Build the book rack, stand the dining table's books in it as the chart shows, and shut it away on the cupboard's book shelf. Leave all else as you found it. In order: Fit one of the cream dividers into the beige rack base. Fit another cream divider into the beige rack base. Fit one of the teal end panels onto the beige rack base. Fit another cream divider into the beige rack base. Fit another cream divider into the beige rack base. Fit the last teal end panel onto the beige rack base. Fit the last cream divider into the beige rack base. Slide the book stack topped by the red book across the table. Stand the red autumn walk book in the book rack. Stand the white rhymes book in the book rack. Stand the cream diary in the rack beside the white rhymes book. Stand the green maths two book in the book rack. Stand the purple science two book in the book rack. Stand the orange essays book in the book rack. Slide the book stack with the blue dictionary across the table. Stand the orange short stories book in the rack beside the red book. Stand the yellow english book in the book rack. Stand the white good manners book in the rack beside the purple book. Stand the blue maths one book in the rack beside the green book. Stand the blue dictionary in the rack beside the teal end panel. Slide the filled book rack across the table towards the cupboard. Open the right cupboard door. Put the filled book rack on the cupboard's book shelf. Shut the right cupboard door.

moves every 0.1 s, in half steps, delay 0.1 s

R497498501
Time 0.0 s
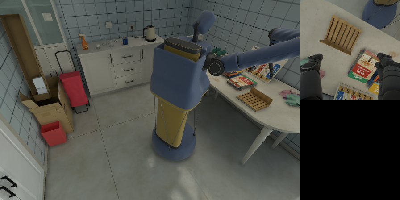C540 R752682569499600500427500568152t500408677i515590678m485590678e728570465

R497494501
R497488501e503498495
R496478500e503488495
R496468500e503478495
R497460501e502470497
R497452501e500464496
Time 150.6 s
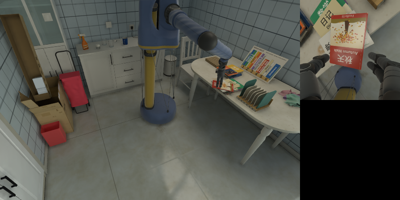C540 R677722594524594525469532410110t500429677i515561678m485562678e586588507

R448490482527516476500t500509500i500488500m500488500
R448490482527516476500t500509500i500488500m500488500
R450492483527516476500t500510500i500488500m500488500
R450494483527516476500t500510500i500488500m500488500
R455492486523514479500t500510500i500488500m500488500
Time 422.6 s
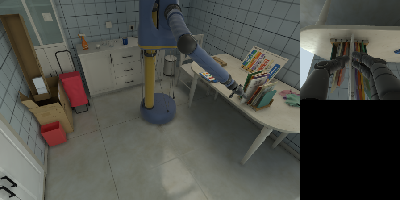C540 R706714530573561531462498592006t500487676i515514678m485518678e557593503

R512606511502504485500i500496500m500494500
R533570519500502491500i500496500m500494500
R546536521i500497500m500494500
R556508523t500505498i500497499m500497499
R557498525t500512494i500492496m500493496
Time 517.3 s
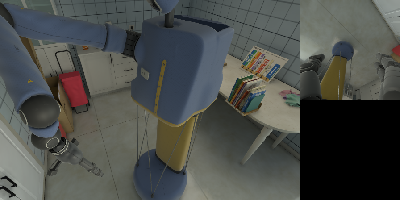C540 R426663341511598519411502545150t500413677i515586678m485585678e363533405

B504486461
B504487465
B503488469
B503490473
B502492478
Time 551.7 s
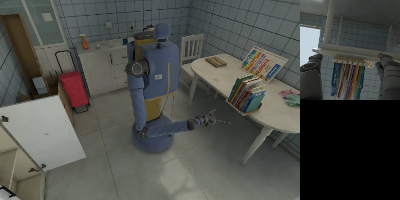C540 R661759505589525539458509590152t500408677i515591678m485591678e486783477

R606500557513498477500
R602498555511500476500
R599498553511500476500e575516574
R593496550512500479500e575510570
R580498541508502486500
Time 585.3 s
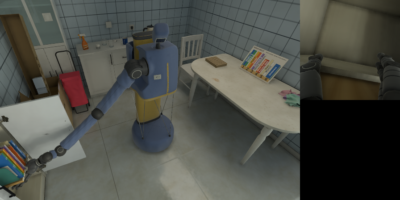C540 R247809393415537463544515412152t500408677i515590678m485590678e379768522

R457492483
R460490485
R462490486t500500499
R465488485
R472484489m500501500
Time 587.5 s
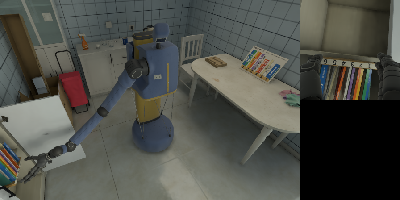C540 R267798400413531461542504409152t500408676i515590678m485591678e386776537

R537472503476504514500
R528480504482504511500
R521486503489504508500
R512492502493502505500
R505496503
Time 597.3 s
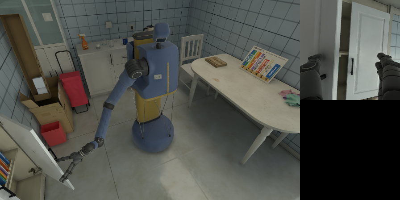C540 R326803398424524440562501422152t500408677i515591678m485590678e394781562

R441496409501502498500
R435494413499504497500
R430494417
R425496421500502500500
R419496427500502500500
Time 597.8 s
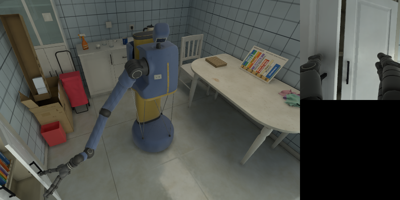C540 R310803374422524442560500420152t500408677i515591678m485590678e390779535

R423496436501502498500
R430496449501502498500
R437496457501502498500
R438496463501502498500
R475490484
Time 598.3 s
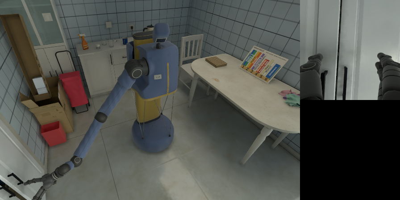C540 R292803358421524444558500419152t500408677i515591678m485590678e387771513

R533484511
R575480533
R585478536
R585480536
R583480536
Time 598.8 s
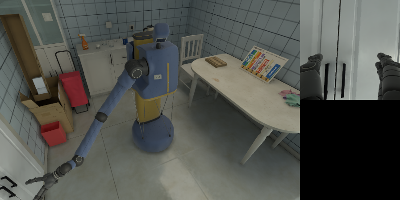C540 R298799359421526444558500418152t500408677i515591678m485590678e387773517

R575484533
R565484527
R549488523
R534490517
R522492510
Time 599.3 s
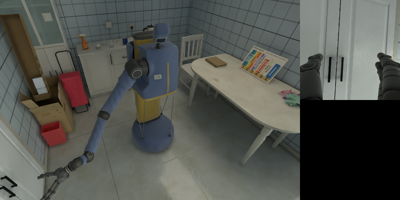C540 R316796367421526444558500418152t500408677i515591678m485590678e390778527

R513494505
hold
R503496504
R501496503
hold
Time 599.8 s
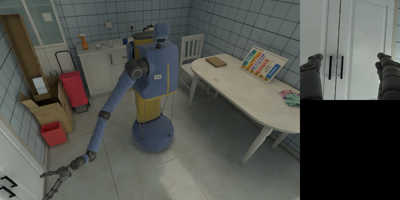C540 R319795368421525444558500418152t500408677i515591678m485590678e391778528

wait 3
R501494503
hold
hold
R501496503
hold
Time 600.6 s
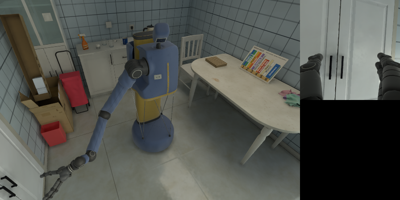C540 R319795368421525444558500418152t500408677i515591678m485590678e391778528

hold
hold
hold
hold
hold
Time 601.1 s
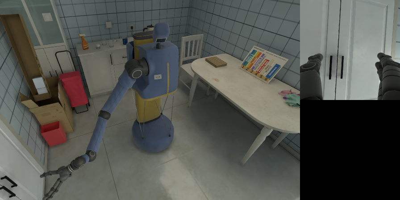C540 R319795368421525444557500418152t500408677i515591678m485590678e391778528

done
